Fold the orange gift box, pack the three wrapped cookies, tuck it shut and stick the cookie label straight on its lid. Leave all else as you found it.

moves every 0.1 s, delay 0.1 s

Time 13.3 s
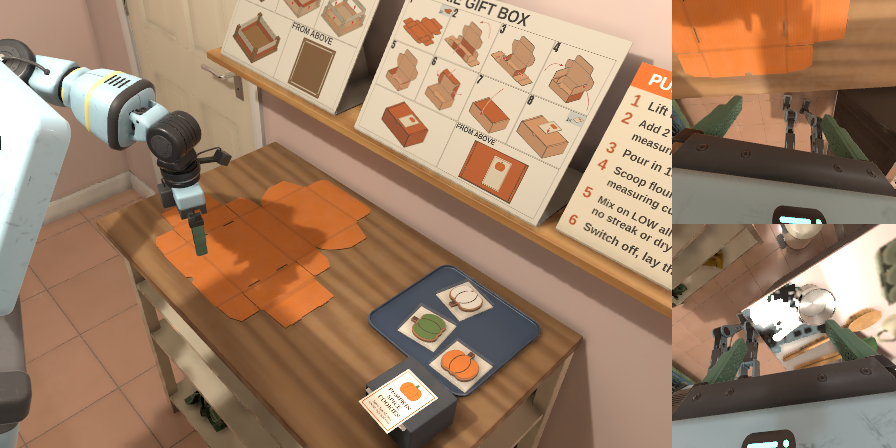C540 R464695307500600500541500409110e425645240 L434692474500600500542500409110e363619498

hold
B502502503
B507507511
B514514523
B520521534
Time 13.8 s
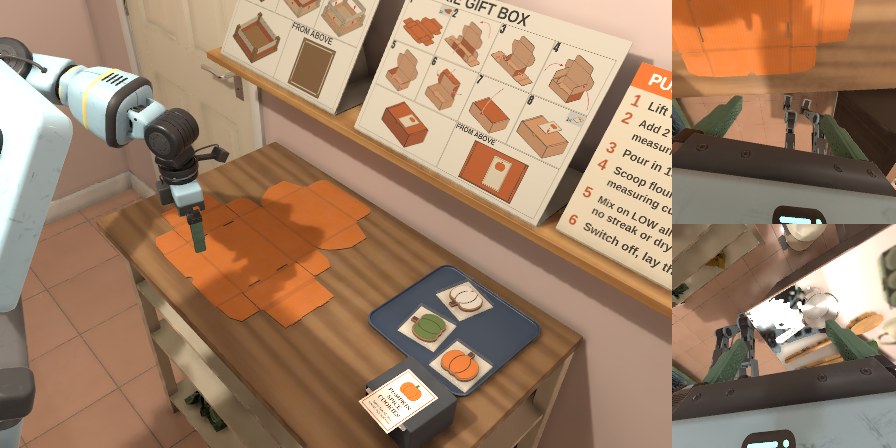C540 R467695313500600500544501410110e431645246 L431692479500600500545500411110e360619502

B525527542
B529532549
B532535553
B533536555
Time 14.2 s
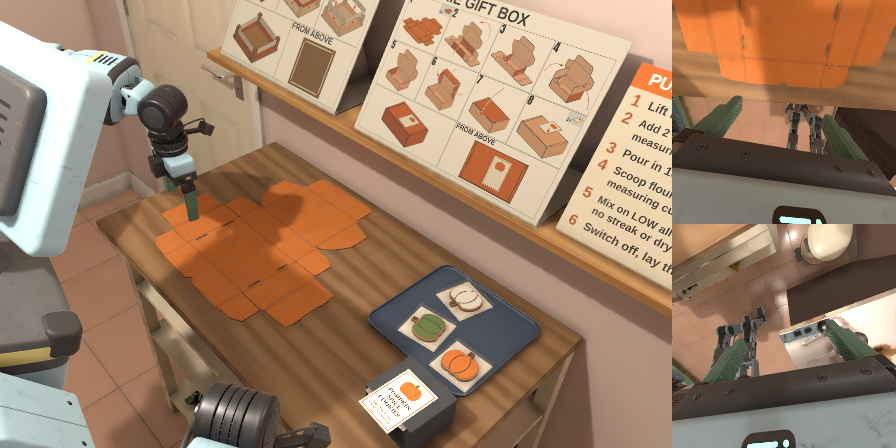C540 R479695347499600500556500417110e452645275 L420692506500600500557500418110e346619518

B532535555
B530533552
B527529546
B522524538
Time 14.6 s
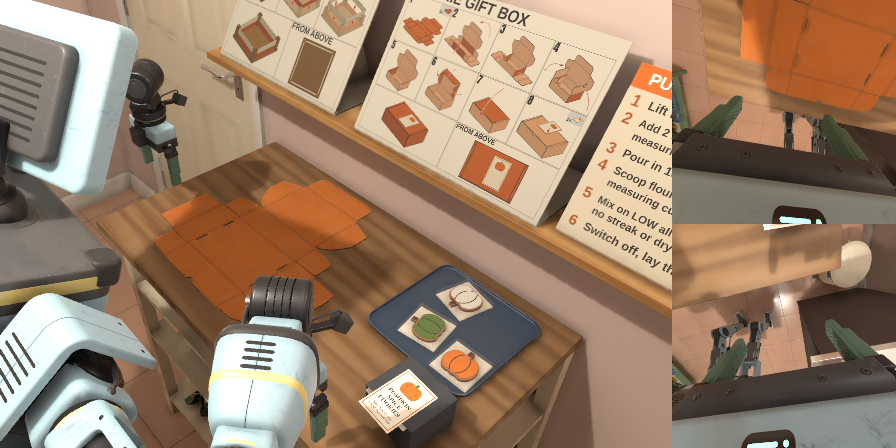C540 R486695385499600500569500427110e471645309 L403692533500600500569500428110e328620533

B517518528
B511511518
hold
hold
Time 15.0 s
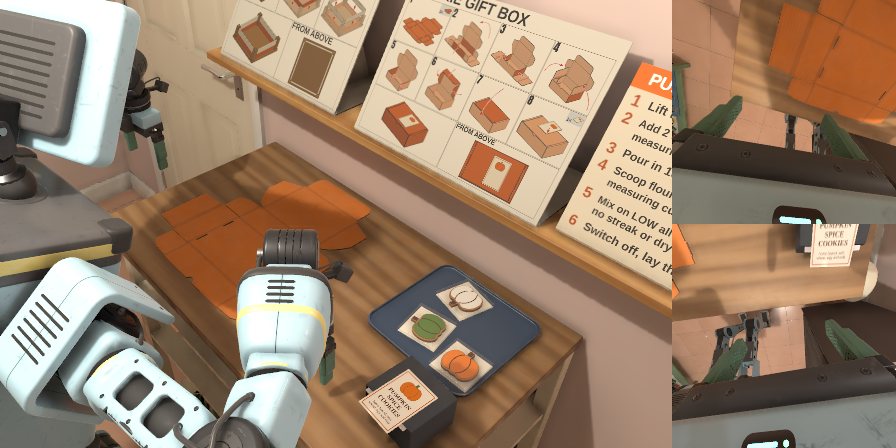C540 R487695400500600499573500431110e477645324 L396692543500600500573500432110e321620538

hold
hold
hold
hold
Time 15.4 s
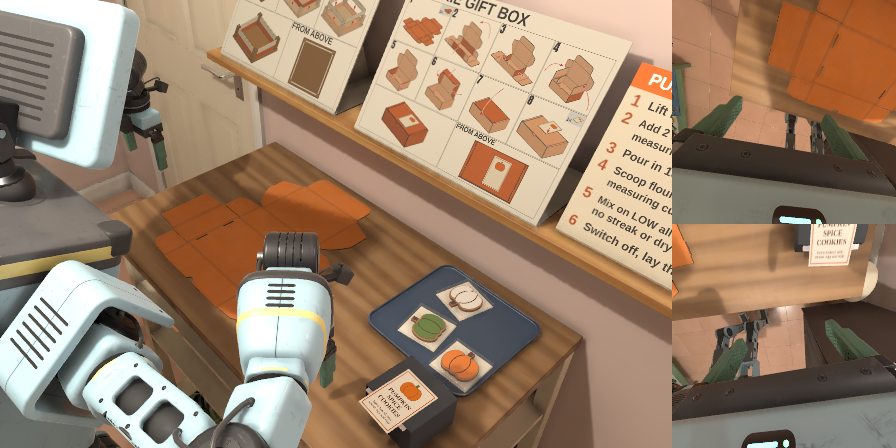C540 R487695399500600500573500431110e477645323 L396692542500600500573500432110e321619538

hold
hold
R500501500 L500501500
R500506501e501505501 L500508501e502503499
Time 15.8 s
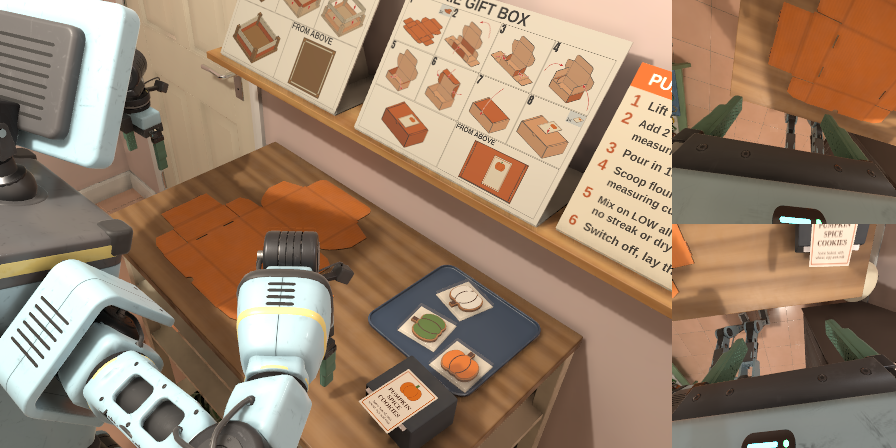C540 R487695399500600500573500431110e477645323 L396692542500600500573500432110e321620538

R500515500499500501500e500512502 L500517501499500501500e504509500
R500522500e499516501 L500523500e504516501
R500525500e497516500 L500525499e502518501
R500524500e497516500 L500523500e501518500
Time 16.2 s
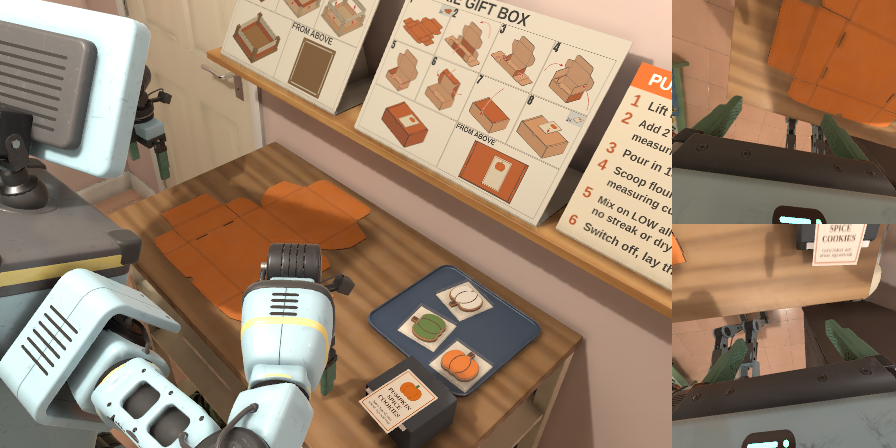C540 R487704399499600499573500431110e476651323 L396702542499600499573500432110e323625538

R500523500e497517500 L500522500e501519500
R500521500e497518499 L500520500e500519500
R500520500e497518499 L500519500e499519500
R500520500e497519499 L500519500e499518500
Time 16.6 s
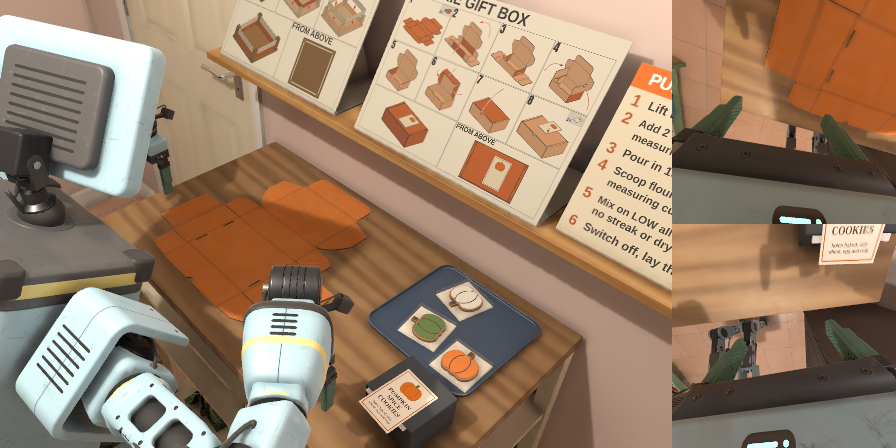C540 R487714399499600499573500431110e475659324 L396711542499600499573500432110e323634538

R500517500501500499500e497519499 L500517500e499517499
R500511500e497516499 L500510500501500499500e498513498
Re498509499 Le498505497
hold
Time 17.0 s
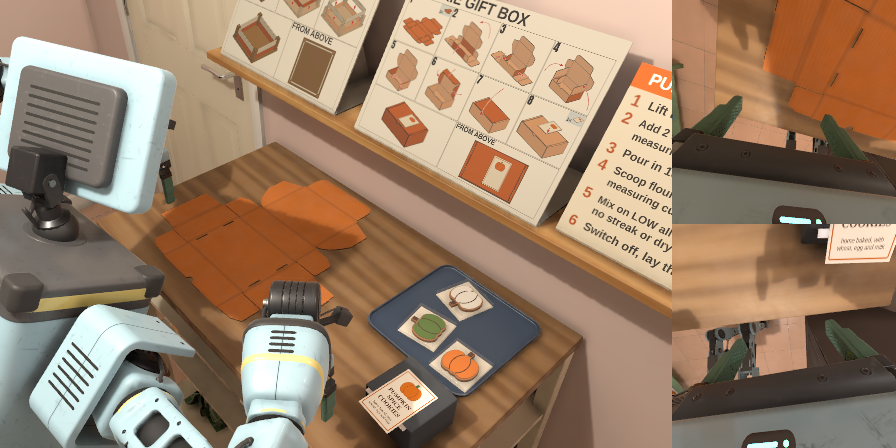C540 R487719399500600500573500431110e474665323 L396716542500600500573500432110e322639537

hold
hold
hold
hold
L499499501
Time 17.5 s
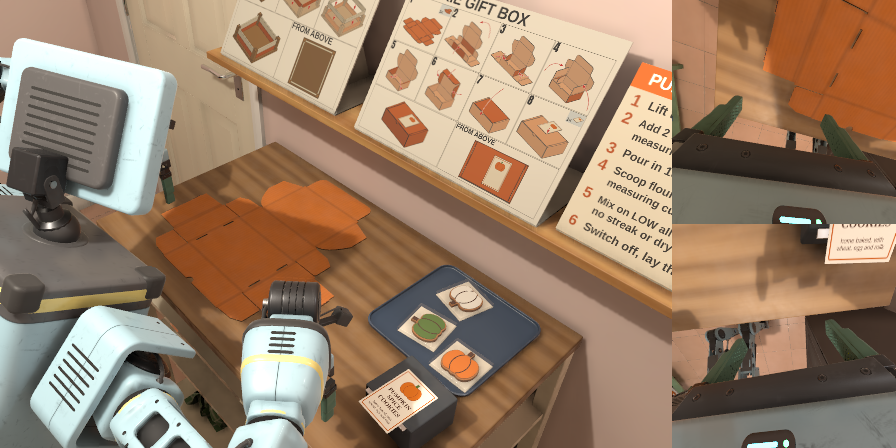C540 R487719399500600500573500431110e474665323 L396716542500600500573500432110e322639537

L498498503500499499500
L497496506501497498500
L495495509501496498500
L493493512501495497500
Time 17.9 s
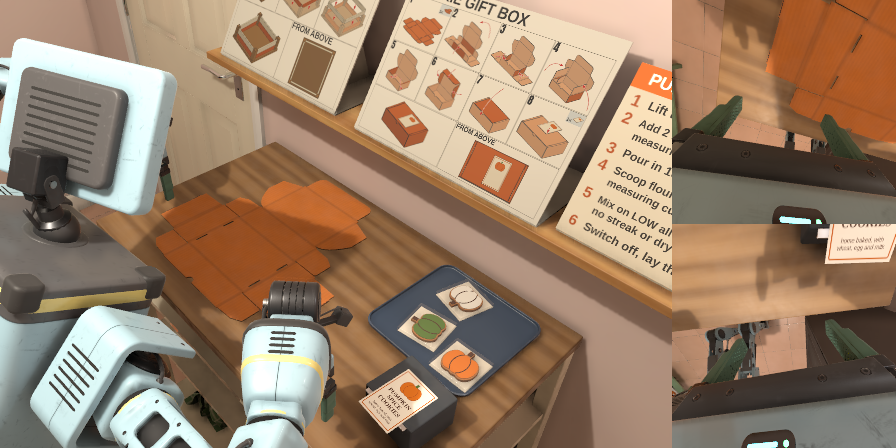C540 R487719399500600500573500431110e474665323 L395714545502600501576499435110e319639537

L491491514502494496500e483501497
L488490516502494496500e481500495
L487489518502493495500e478502495
L485488520501491494500e475505495
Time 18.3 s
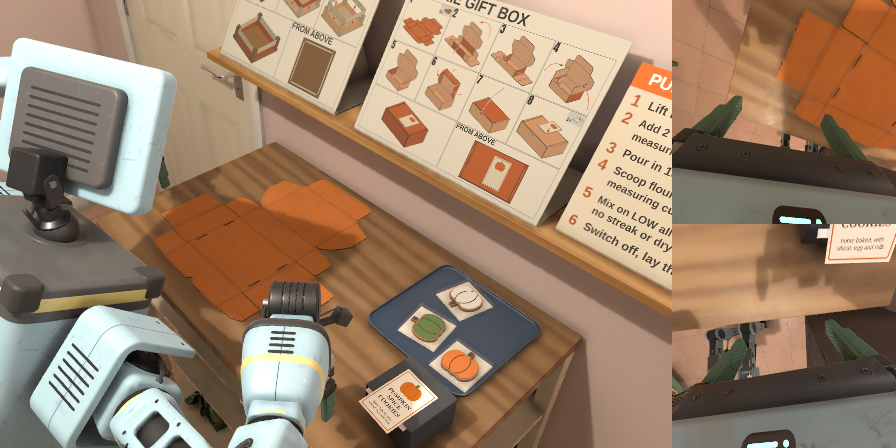C540 R487719399500600500573500431110e474665323 L390710552509600504581495442110e311640536

L483487521501491493500e473507494
L482488521501490492500e471509494
L481488521501490491500e470512494
L479489521501490491500e469516494
